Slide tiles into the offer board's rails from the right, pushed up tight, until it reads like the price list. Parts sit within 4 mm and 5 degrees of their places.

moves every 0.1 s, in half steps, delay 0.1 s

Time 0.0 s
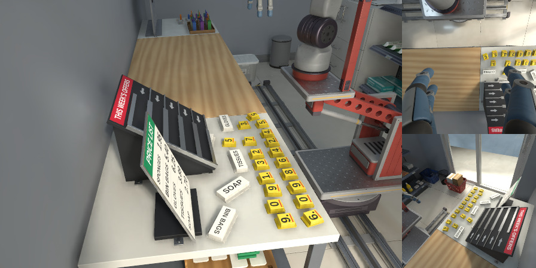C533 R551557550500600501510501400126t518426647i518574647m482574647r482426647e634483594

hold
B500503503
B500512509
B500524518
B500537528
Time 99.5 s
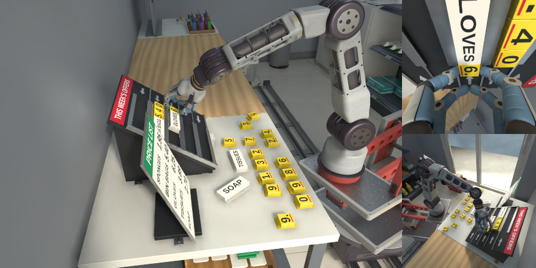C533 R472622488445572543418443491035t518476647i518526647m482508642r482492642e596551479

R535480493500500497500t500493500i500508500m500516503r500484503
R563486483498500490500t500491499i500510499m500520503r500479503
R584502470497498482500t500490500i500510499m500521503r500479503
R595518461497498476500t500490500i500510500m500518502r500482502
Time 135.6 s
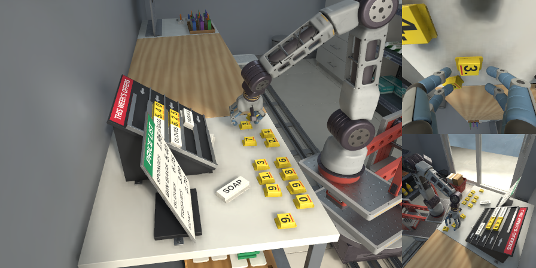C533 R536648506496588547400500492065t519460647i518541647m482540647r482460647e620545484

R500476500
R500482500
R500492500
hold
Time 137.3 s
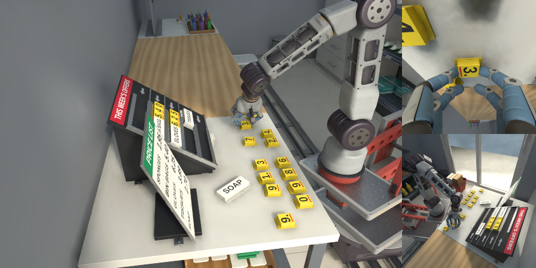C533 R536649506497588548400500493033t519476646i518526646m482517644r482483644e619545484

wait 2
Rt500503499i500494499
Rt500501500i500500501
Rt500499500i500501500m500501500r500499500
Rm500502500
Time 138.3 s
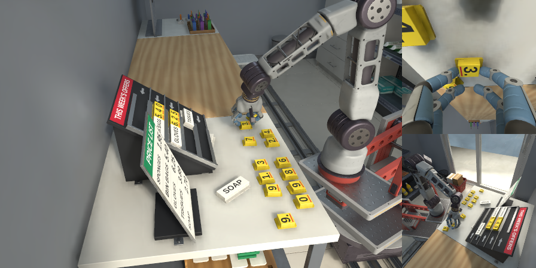C533 R536649506497588548400500493037t519475646i518527646m482516644r482483644e619545484

Rt500489500i500511500m500518502r500483502
Rt500488501i500511500m500518502r500482502
Rt500493501i500507500m500512501
Rt500497500i500503500
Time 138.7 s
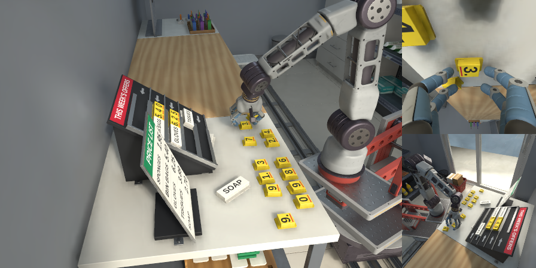C533 R536649506497588548400500493059t519463646i518538647m482533646r482467646e619545484

Rm500503500r500497500
hold
R500498500
R500496500
R500490500
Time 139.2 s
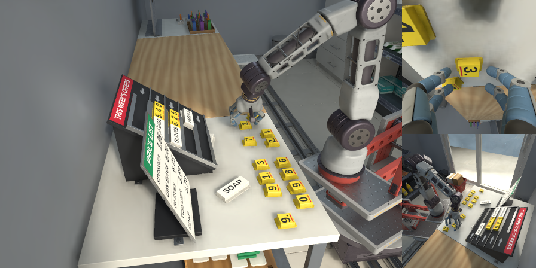C533 R536649506497588548400500493065t519460646i518541647m482540647r482460647e619545484

R500484500
R500480500
R500478500
R500482500
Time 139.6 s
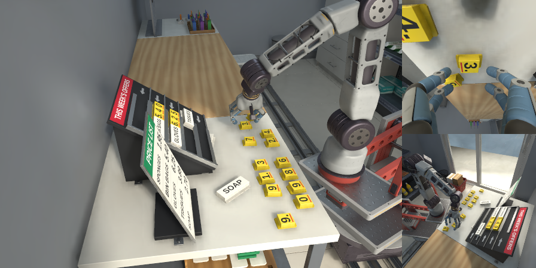C533 R536647506497588548400500493065t519460646i518541647m482540647r482460647e621545484

R500490500
hold
hold
hold
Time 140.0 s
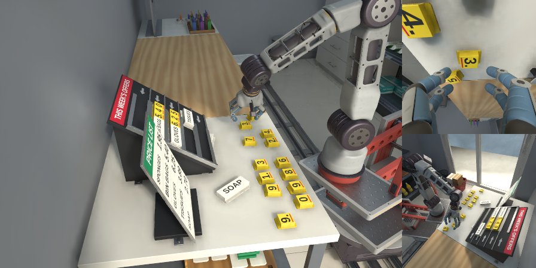C533 R536644506497588548400500493065t519460646i518541647m482540647r482460647e622545485

R498516499t500504500i500497500m500496500r500504500
R497530497500502500500t500507500i500493500m500493500r500507500
R500530497t500510500i500490500m500490500r500510500
R501518498t500511500i500488500m500489500r500511500
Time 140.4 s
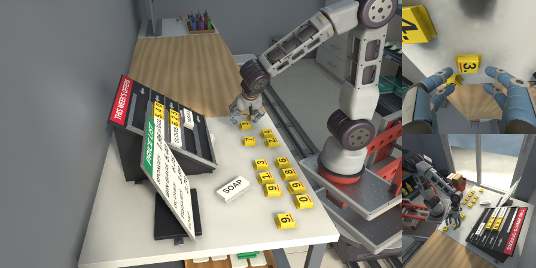C533 R536647506497588548400500494056t519465646i518537647m482536647r482464647e620545484

R500508500t500511500i500488500m500488500r500512500
Rt500511500i500488500m500488500r500512500
R500500500t500502499i500497499m500497499r500503499
Rt500504499i500492498m500494498r500506498
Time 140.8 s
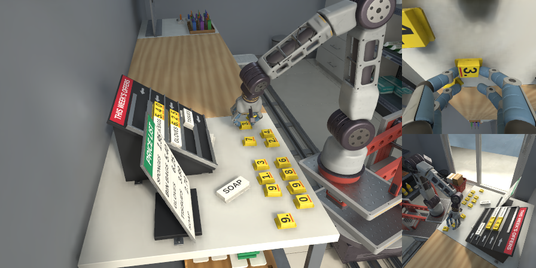C533 R536649506497588548400500494034t519476647i518526647m482522647r482478647e618545484

Rt500506498i500489496m500493497r500507497
hold
Rt500508498i500488497m500494499r500506499
hold
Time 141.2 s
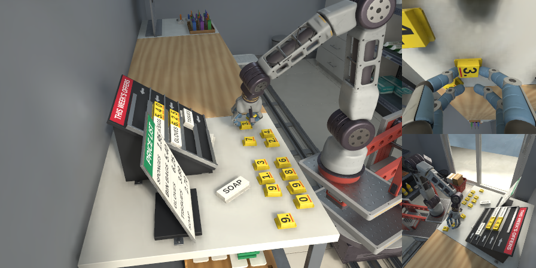C533 R536649506497588548400500494033t519476646i518525647m482516644r482484644e618545484

hold
hold
hold
R500496500
R500490500
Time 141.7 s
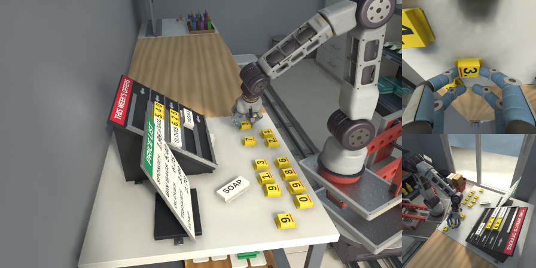C533 R536649506497588548400500494033t519477646i518526647m482513644r482487644e619545484

R497478500
R489466501499500504500
R467450501499500513500
R448440502499498520500
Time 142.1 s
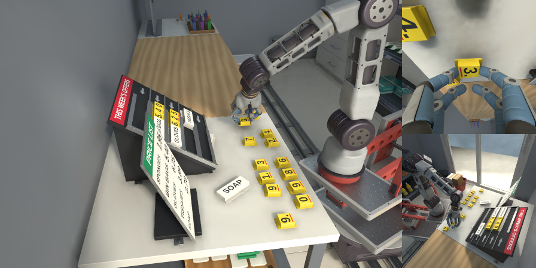C533 R534644506495588548400498494033t519477646i518526647m482513644r482487644e620545484

R428446504498498527500
R414458504498500533500
R408470505498500536500
R407472504497498537500
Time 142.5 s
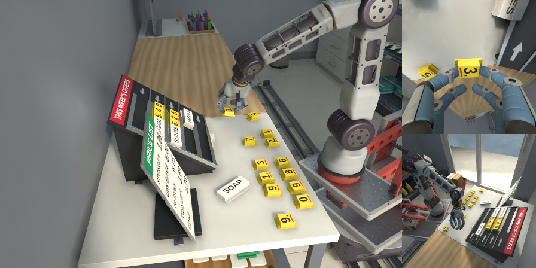C533 R518633507477586546403478494033t519477646i518526647m482513644r482487644e621545485

R407474504497498537500
R405476505497498534500
R407480504498498533500
R412486503496498529500
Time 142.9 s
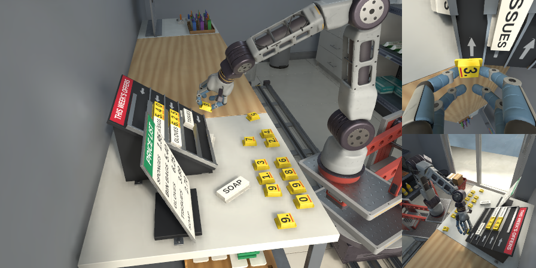C533 R497628507456579544411454493033t519477646i518526647m482513644r482487644e615546485

R431498500497498521500
R452506500499498513500
R476508500
hold
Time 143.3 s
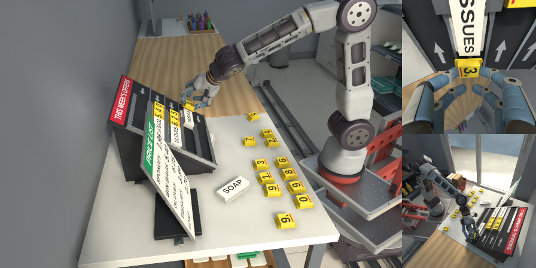C533 R484627508446573542418443493033t519477646i518526647m482513644r482487644e607547484

hold
hold
R497504500500496506500
R496508502502494510500
R497508500
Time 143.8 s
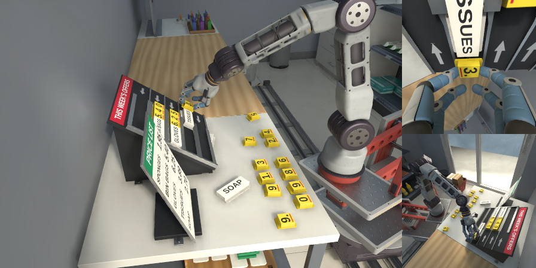C533 R483628508444572542419442492033t519477646i518526647m482513644r482487644e606548485

hold
R496506499
R493510499
R493512499
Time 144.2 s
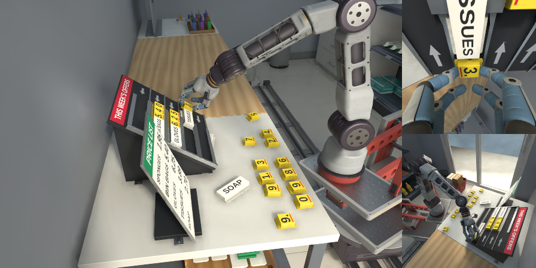C533 R483629508442570542421440490033t519477646i518526647m482513644r482487644e606548485

R494510498
R497506495
R499506489
R503504476
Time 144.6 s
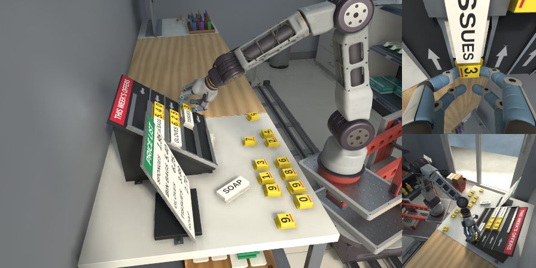C533 R482630507442570542421440490033t518478646i518526647m482513644r482487644e604548484

R504504461
R505504446
R506504439
R506504439
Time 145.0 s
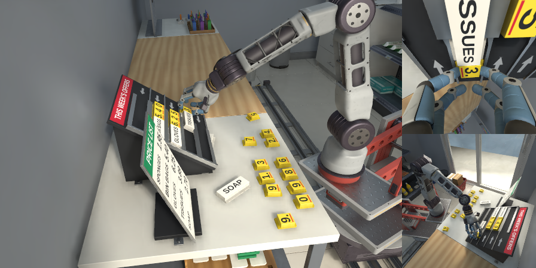C533 R482631500442570542421440490032t518479646i518526647m482513644r482487644e605548483

R505504449
R502504467
hold
hold
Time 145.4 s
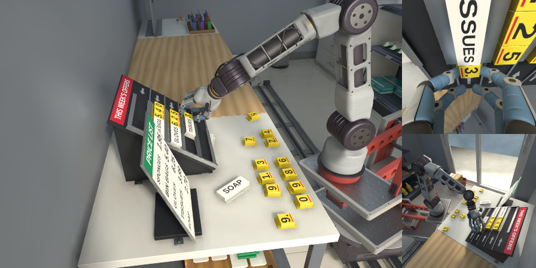C533 R483630490442570542421440490031t518478646i518526647m482513644r482487644e605548480

R500504497
Rt500504499i500491498
R500502494t500501500i500497499
R501502493t500499500i500501500
Rm500501500r500499500
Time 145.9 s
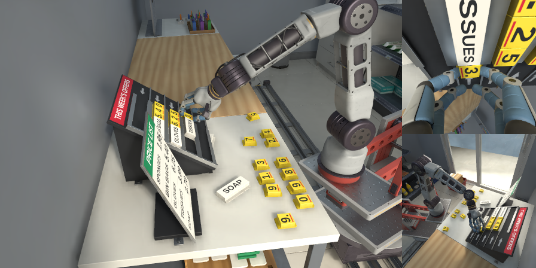C533 R484630490442570542421440490032t518478646i518526647m482513644r482487644e605548480

R503500497t500498500i500501500m500502500r500498500
Ri500501500
R504496498t500496500i500503500m500504500r500496500
R514486496t501492500i500506500m500510501r500490501
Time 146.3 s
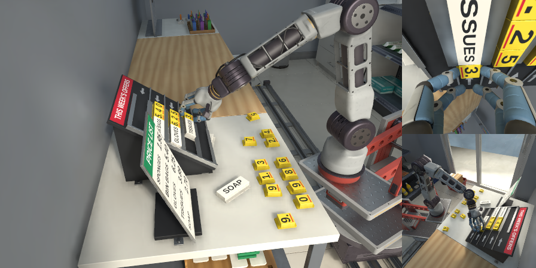C533 R484630489442570542421440490035t518477646i518528647m482514644r482485644e605548480

R531478492500500497500t501489501i500508500m500516502r500484502
R555480474501500493500t501488500i500510499m500518502r500482502
R573488455501502487500t500489501i500511500m500517502r500483502
R583498442502502483500t500494500i500507500
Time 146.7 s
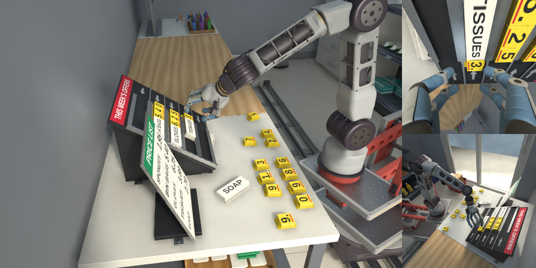C533 R492627485444571542419442490057t519464646i518537647m482531646r482469646e611547481

R584510438503500479500i500503500
R582516433504500477500i500499500m500503500r500497500
R582518433503502476500
R582518433503502476500
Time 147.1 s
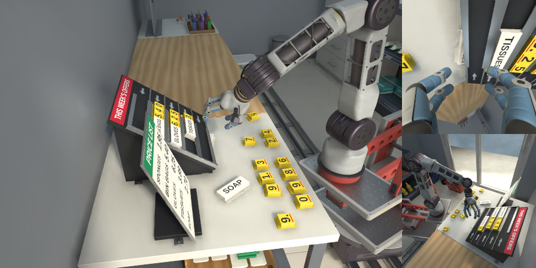C533 R510629472455578544411455489066t518460647i518541647m482540647r482460647e618546481

R582518433501500474500
R580520432502500473500
R580520432502502473500
R580520432502502473500
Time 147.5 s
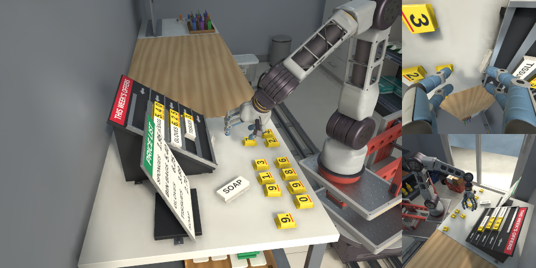C533 R528633458469583546405471489065t518460647i518541647m482540647r482460647e620545479

R582518433501502474500
R580518432500500476500
R580520432500500476500
R579524434501502477500
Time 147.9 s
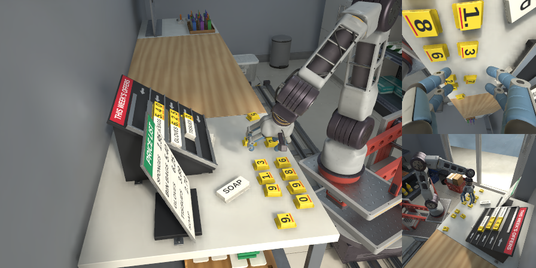C533 R545636444484587547401488489065t518460647i518541647m482540647r482460647e619546475

R575528438500502482500
R556530454501502487500
R535528472499500492500
R515518486
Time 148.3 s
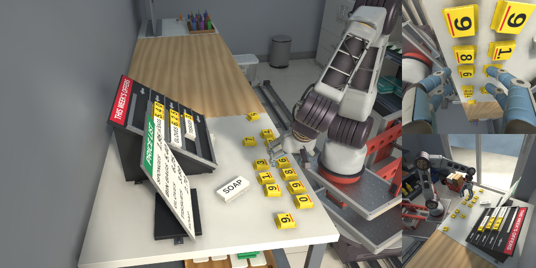C533 R559642433494588548401499490065t518460646i518541647m482540647r482460647e617547470

hold
R500502500
hold
R500504500t500502500i500498500m500498500r500502500
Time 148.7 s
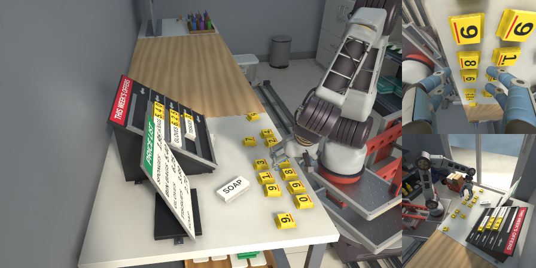C533 R560643432495588547401500489065t518460647i518541647m482540647r482460647e617547469

R498516499500502500500t500505500i500495500m500495500r500505500
R498528499t500509500i500492500m500491500r500509500
R498528499t500510500i500489500m500489500r500511500
R500518500t500511500i500488500m500488500r500512500
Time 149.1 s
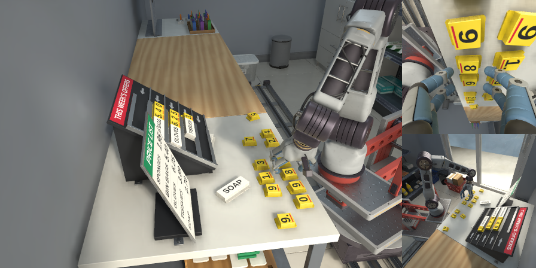C533 R560647432495588548400500490056t518465647i518537647m482536647r482464647e616547467

R500508500t500511500i500488500m500488500r500512500
Rt500511500i500488500m500489500r500511500
Rt500503499i500494498m500495498r500505498
Rt500505498i500489496m500493497r500507497
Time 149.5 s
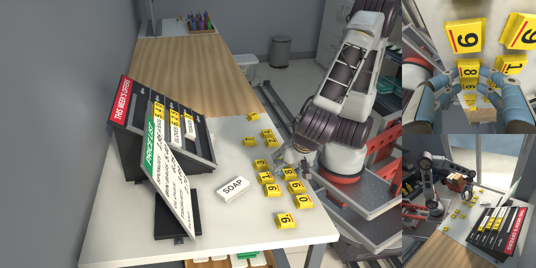C533 R560649432495588547400500490034t518477647i518526648m482521647r482479647e615548466

R500502500t500506497i500488495m500494497r500506497
Rt500509497i500487496m500493498r500507498
Rr500504499
Rt500508498
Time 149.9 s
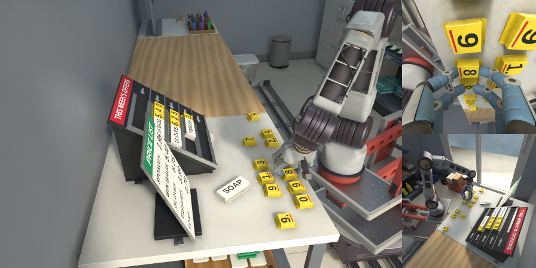C533 R560649432495588547400500490033t518476646i518525647m482514644r482486644e615548466

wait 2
Rt500504499i500493498
Rt500500499i500501500
Rt500499500m500501500r500499500
Ri500501500m500502500
Rt500499500i500501500r500498500
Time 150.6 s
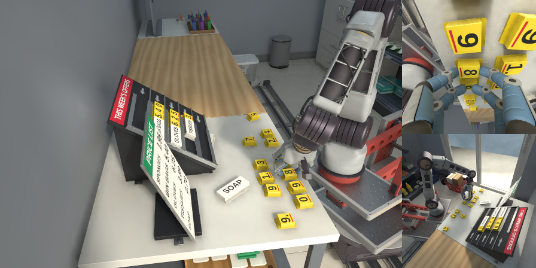C533 R560649432495588547400500490035t518475646i518526647m482512643r482487643e615548466

Rt500498500i500502500m500502500r500498500
Rt500495500i500505500m500506501r500494501
Rt500492500i500508500m500515502r500486502
Rt500489500i500510499m500519502r500482502
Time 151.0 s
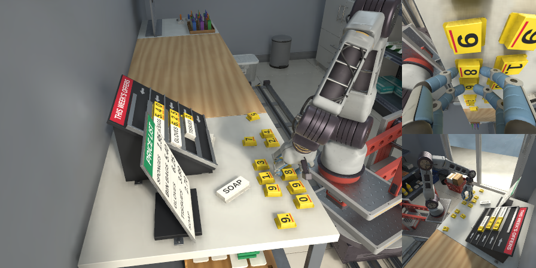C533 R560649432495588547400500490042t518472646i518529647m482517644r482483644e615548466

Rt500489500i500510499m500519502r500481502
Rt500492500m500514501r500486501
Rt500496500
Rt500499500i500501500r500496500
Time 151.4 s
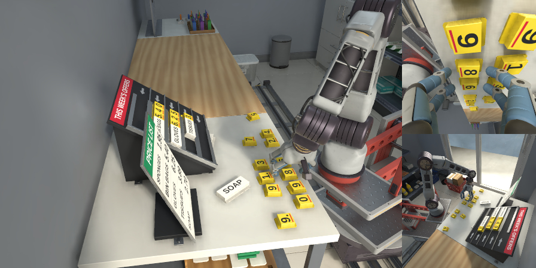C533 R560649432495588547400500490064t518460646i518540646m482537646r482463646e615548466

Rm500502500
R500498500
R500496500
R500490500
R500484500
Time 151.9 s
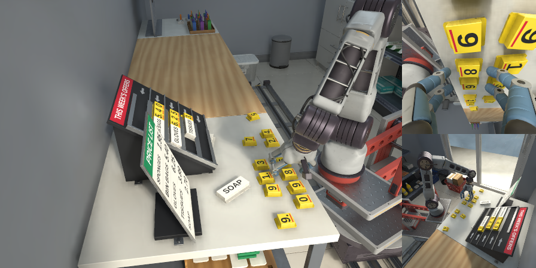C533 R560649432495588547400500490065t518459646i518540646m482540646r482460646e615548467

R500478500
R500476500
R500482500
hold
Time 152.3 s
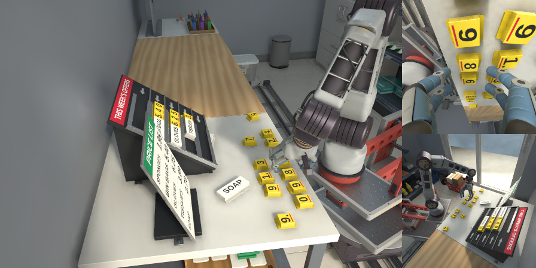C533 R560645432495588547400500490065t518459646i518540646m482540646r482460646e616547468

hold
R500500500
hold
R500508500501500498500t500504500i500496500m500497500r500503500
R497522500503502500500t500507500i500493500m500493500r500507500
R497528500t500510500i500490500m500490500r500510500
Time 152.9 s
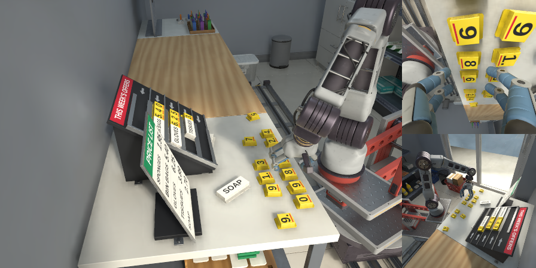C533 R560644432496588548400500490064t518460646i518540646m482540646r482461646e616547468

R500522500t500511500i500489500m500488500r500512500
R500514500t500511500i500488500m500488500r500512500
Rt500511500i500488500m500489500r500512500
Rt500501500i500498500m500498500r500502500
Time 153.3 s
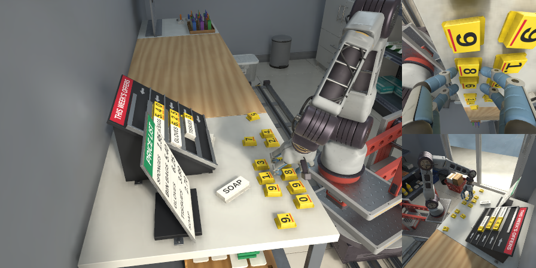C533 R560649432496587549400500491039t518473646i518528646m482527646r482473646e614548466

Rt500504498i500494498m500495498r500505498
Rt500506498i500490497m500493498r500507498
Rm500493498r500507498
Rt500507499i500489497m500494499r500506499
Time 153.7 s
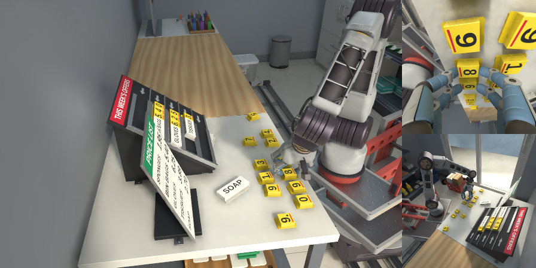C533 R560649432496587549400500491034t518476646i518525647m482520645r482480645e614548466

Ri500488497
hold
Rt500507498
hold
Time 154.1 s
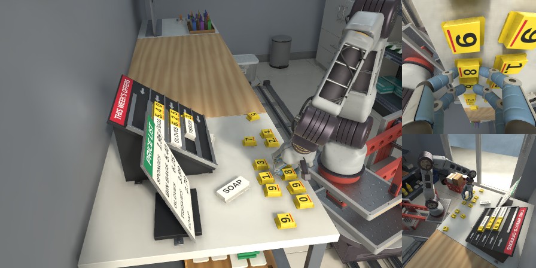C533 R560649432496587549400500491033t518476647i518525647m482514644r482486644e614548466

hold
Rt500503499i500494498
Rt500499500i500499500
Ri500501500m500501500r500499500
Rt500499500
